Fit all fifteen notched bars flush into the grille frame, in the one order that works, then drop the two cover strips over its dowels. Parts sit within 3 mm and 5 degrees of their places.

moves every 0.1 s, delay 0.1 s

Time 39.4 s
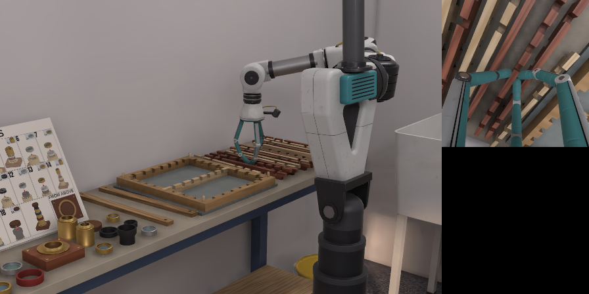C515 R522661815500600500437500423009t500486699i506507698m494507697e609571810

R500470498
R501471499
R500474499
R500482498
hold
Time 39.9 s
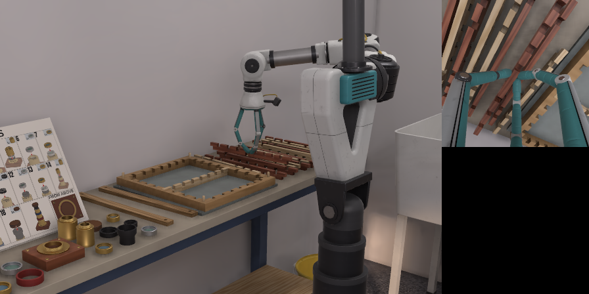C515 R522652815500600500437500423009t500486699i506507698m494507697e610568810

hold
hold
Rt500508498i497494499
hold
R500498499500499500500
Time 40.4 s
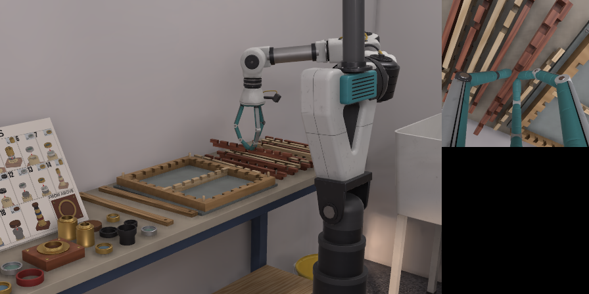C515 R522651814500600500437500423009t500486699i506507698m494507697e610568810

R498493497501496500500
R496488494502492500500
R491485489503483500500
R487487485504474500500
R483491480504464500500e486493500
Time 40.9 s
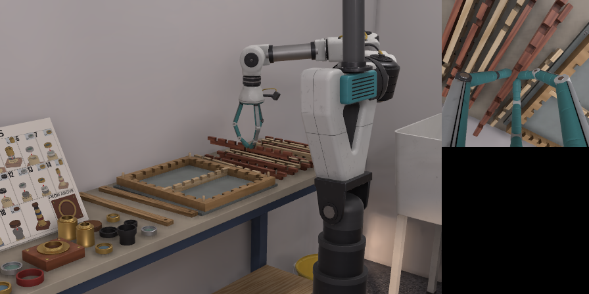C515 R520647812500600502449502414009t500486699i506507698m494507697e609566810

R480495477503458500500
R477497475502454500500
R477499475501452500500i498493498
R476499476501451501500
R476498476500451501500
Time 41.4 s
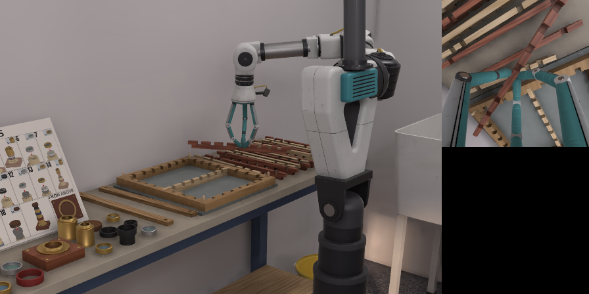C515 R512647805498600504499504400009t500486699i506506698m494507697e601565810

R477498475500451501500i496495498e482500500
R477498475500452500500
R476499475500452500500
R476498476500452500500
R476498475500451501500
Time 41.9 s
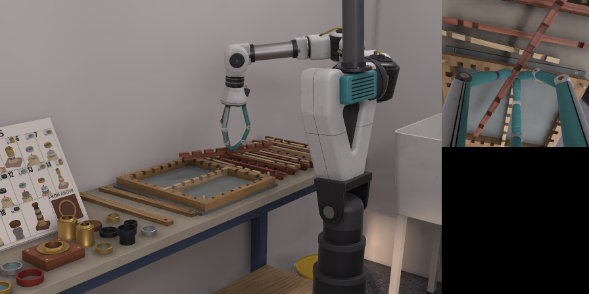C515 R503646796495600502560504420009t500486699i506507698m494507697e592565810

R477499475500451501500
R476498475500451501500
R476498475500452500500e475501496
R476499476500452500500
R476499476500452501500
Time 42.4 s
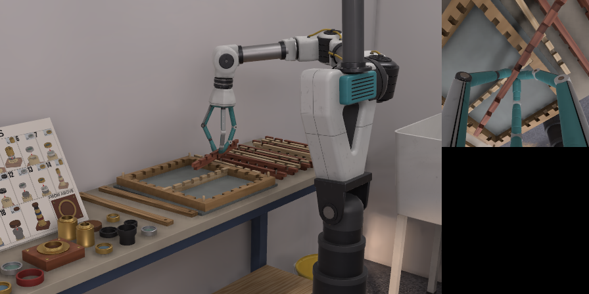C515 R494646787495600498596504473009t500486699i506507698m494507697e582566808

R476499476500451501500
R476498475500451501500
R476498475501451501500
R476500475501452500500
R478506477501455500500
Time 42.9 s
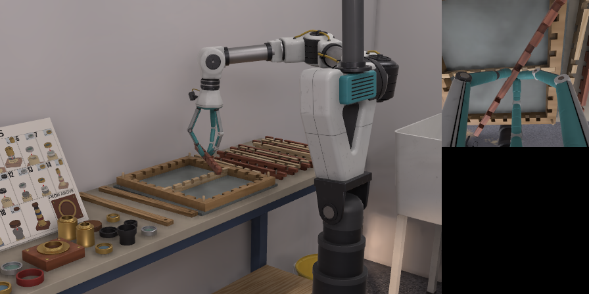C515 R483646777497600496590505544009t500486699i506507698m494507697e570567805

R480512479500460500500
R485518484500469500500
R489519488500478501500
R494514493500487501500e492506497
hold
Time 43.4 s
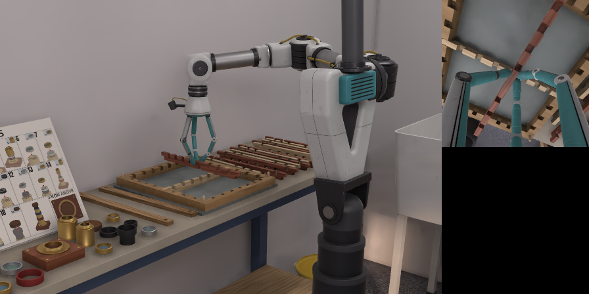C515 R477652771499600495565505576009t500486699i506507698m494507697e562571802

hold
hold
hold
hold
hold
R501499499
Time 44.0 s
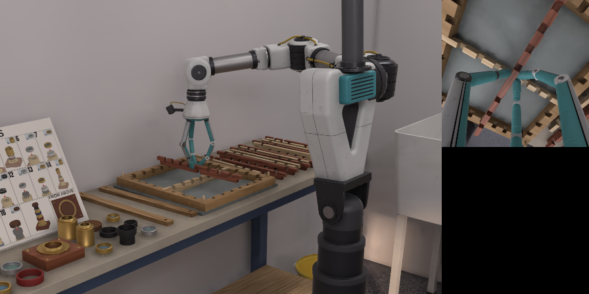C515 R477653770499600495563505577009t500486699i506507698m494507697e562571802

hold
R501500499
hold
hold
R500499499
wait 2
R501502500500501501500
R501506501499501502500
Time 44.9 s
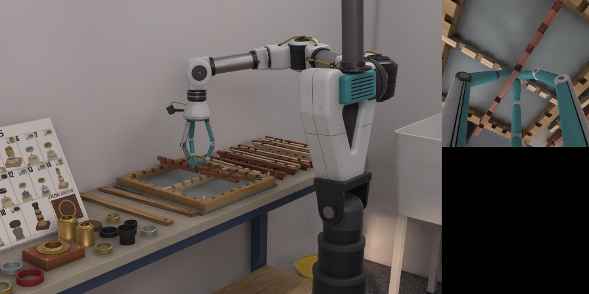C515 R477654771498600495563505577009t500486699i506507698m494507697e562571802

R502510501
R501511500
R501511499
R500509498
R500508498
